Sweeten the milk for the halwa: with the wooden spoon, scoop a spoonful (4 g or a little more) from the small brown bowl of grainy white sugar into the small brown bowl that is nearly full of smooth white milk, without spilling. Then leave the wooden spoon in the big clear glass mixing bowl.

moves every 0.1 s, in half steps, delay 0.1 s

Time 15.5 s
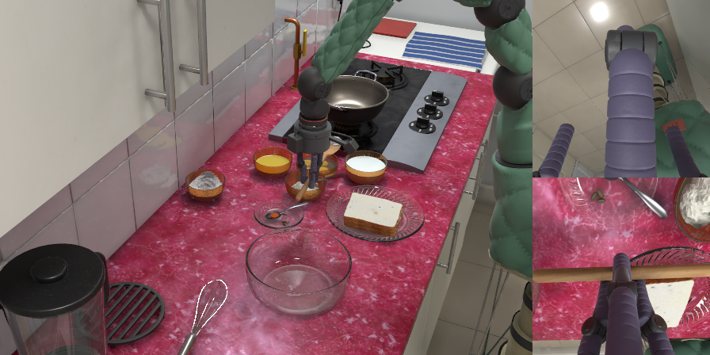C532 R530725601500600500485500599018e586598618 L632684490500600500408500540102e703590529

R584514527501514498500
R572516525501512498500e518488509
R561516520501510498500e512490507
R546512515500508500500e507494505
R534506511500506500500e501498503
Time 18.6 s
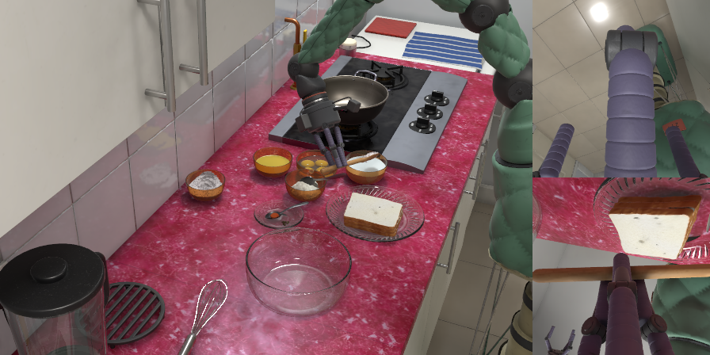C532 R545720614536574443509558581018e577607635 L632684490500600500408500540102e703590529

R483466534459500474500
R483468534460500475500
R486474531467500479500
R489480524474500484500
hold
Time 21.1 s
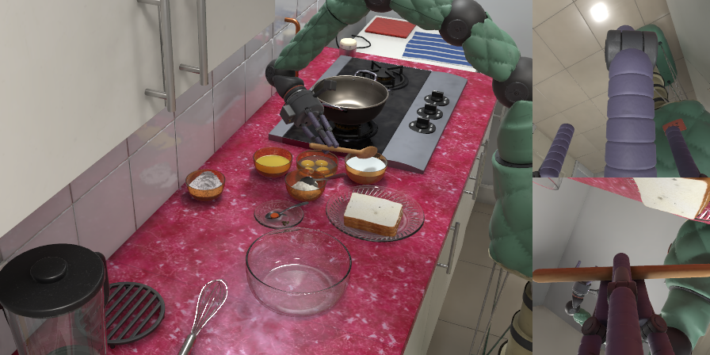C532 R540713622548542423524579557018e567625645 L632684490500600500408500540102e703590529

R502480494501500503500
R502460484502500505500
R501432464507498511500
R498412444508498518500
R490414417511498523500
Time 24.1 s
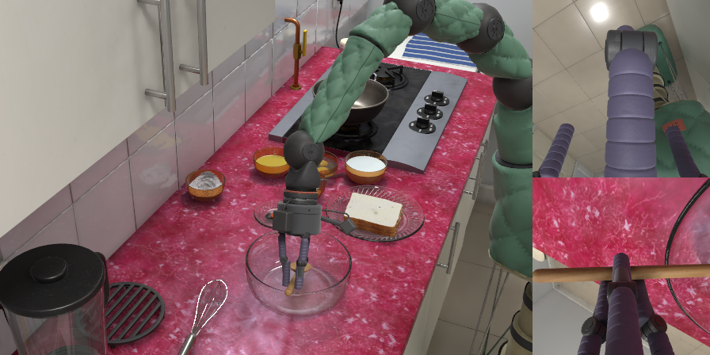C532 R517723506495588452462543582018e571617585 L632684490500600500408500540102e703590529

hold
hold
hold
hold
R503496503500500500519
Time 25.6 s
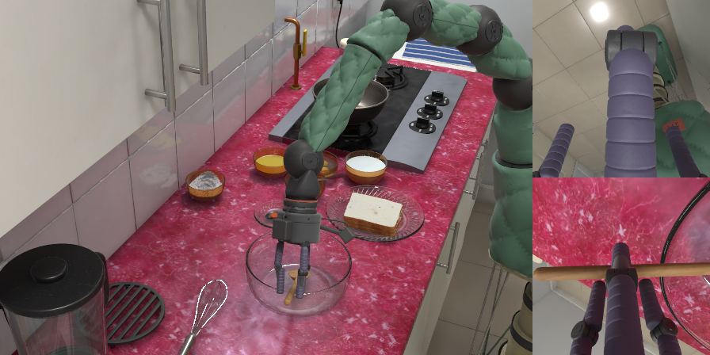C532 R516726507494588452462542582038e570618584 L632684490500600500408500540102e703590529

R507406528
R506388524500500500529
R506382519
R505386515500500500522
R504406512
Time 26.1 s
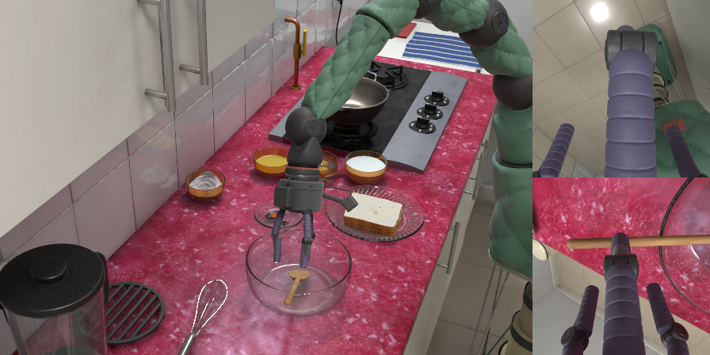C532 R517709511494588452462542582065e576608591 L632684490500600500408500540102e703590529

R503430510
R502456505
hold
hold
R504494501
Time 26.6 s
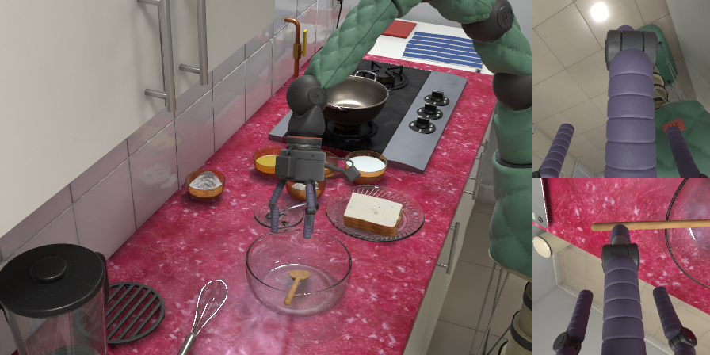C532 R517696513494588452462542582070e579602594 L632684490500600500408500540102e703590529

hold
hold
hold
hold
hold
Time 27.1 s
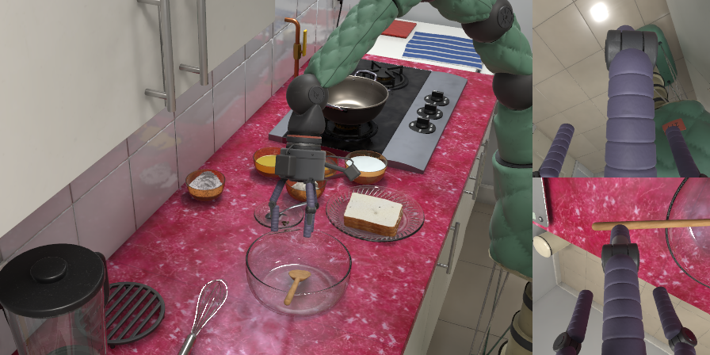C532 R517696513494588452462542582070e579602594 L632684490500600500408500540102e703590529

hold
hold
hold
hold
hold
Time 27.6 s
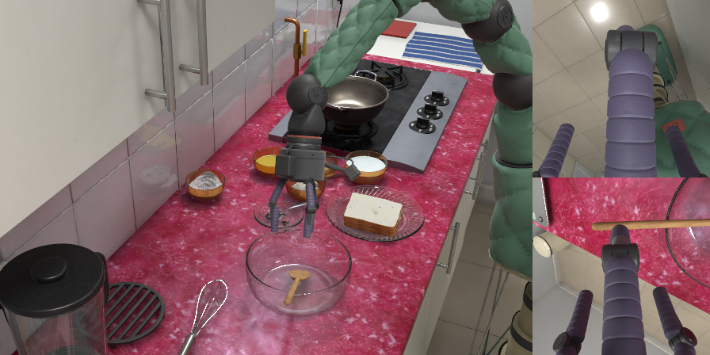C532 R517696513494588452462542582070e579602594 L632684490500600500408500540102e703590529

hold
hold
hold
hold
hold
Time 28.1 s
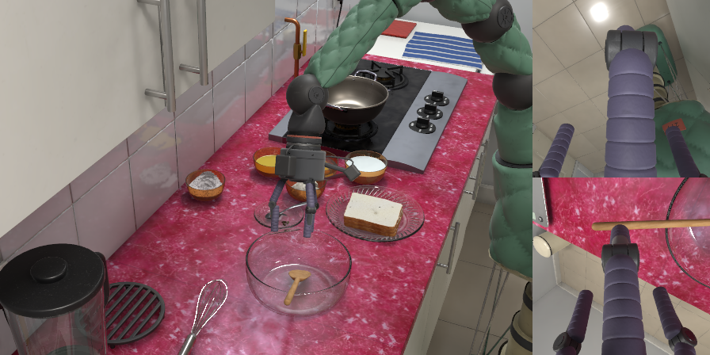C532 R517696513494588452462542582070e579602594 L632684490500600500408500540102e703590529

hold
hold
hold
hold
hold
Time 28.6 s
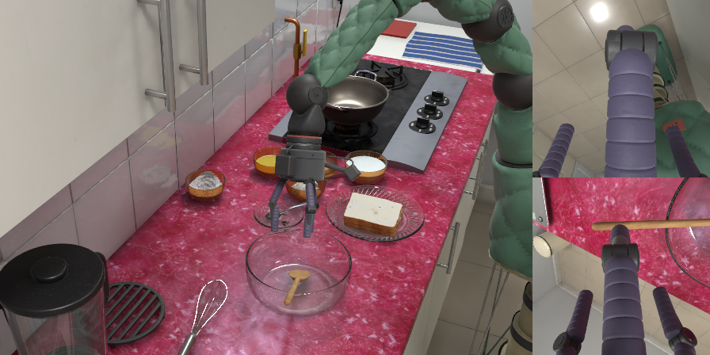C532 R517696513494588452462542582070e579602594 L632684490500600500408500540102e703590529

done
